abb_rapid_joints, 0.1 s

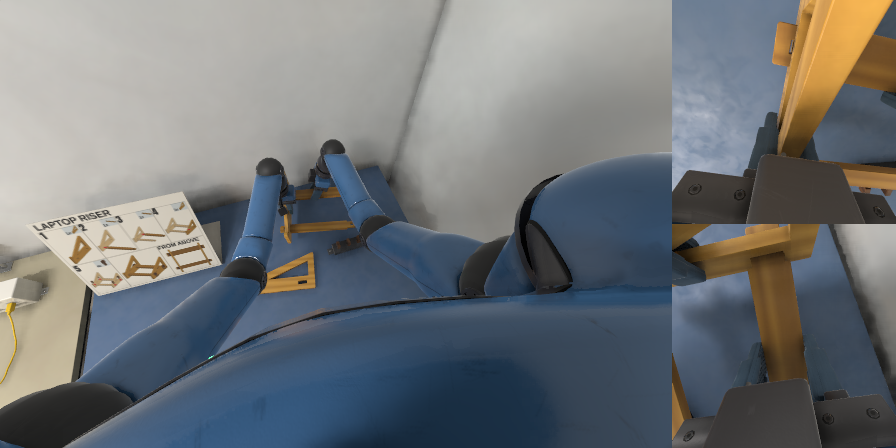R joints -4 31 63 19 -87 -73, 632 -108 86, 8 33 -94, 97 -23 0, 41. L joints -21 32 64 3 -95 8, 582 11 90, -1 -4 -100, -23 -97 5, 16. Torso joints 724. Base. Camera 92 -20 851, 44 -14 -89, -31 -95 0
T_ROB_R: MoveAbsJ [-3.7,30.7,62.6,18.7,-87.5,-72.8], vmax, fine, tool0;
T_ROB_R: g_MoveTo 41.1;
T_ROB_L: MoveAbsJ [-21.2,31.5,64.2,2.6,-95.4,8.2], vmax, fine, tool0;
T_ROB_L: g_MoveTo 15.9;
Set_torso [724.4];
Set_base [0.0,0.0,0.0];

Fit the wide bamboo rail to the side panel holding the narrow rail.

T_ROB_R: MoveAbsJ [-4.2,30.9,61.7,19.2,-86.6,-72.6], vmax, fine, tool0;
T_ROB_R: g_MoveTo 31.4;
T_ROB_L: MoveAbsJ [-21.1,31.4,64.5,2.7,-95.5,8.2], vmax, fine, tool0;
T_ROB_L: g_MoveTo 0.2;
Set_base [-0.1,0.1,0.0];
